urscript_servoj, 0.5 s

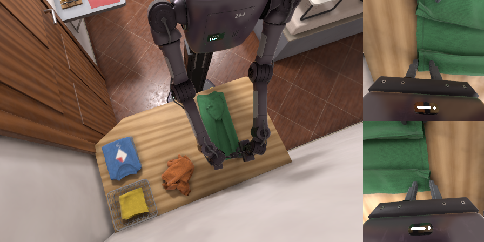R joints 36 -7 -12 33 -23 -65 -55, 573 -55 18, 0 14 -99, 100 1 0, 32. L joints 29 -6 -6 43 -15 -70 -67, 566 90 17, 0 -14 -99, -100 -1 0, 31. Torso joints 880. Base. Camera 607 -276 1159, -25 7 -96, 21 98 1
servoj([0.6288, -0.1192, -0.2116, 0.5697, -0.4012, -1.1412, -0.9674]) # right
rq_move(182) # right
servoj([0.5129, -0.1105, -0.0977, 0.7440, -0.2639, -1.2291, -1.1732]) # left
rq_move(184) # left
set_torso([0.880])
set_base([0.000, 0.000, 0.0000])

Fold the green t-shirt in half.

servoj([0.5985, -0.1144, -0.2152, 0.6154, -0.4119, -1.1565, -0.9541]) # right
rq_move(200) # right
servoj([0.4857, -0.1086, -0.0979, 0.7828, -0.2710, -1.2383, -1.1679]) # left
rq_move(195) # left
set_base([0.000, 0.000, -0.0004])
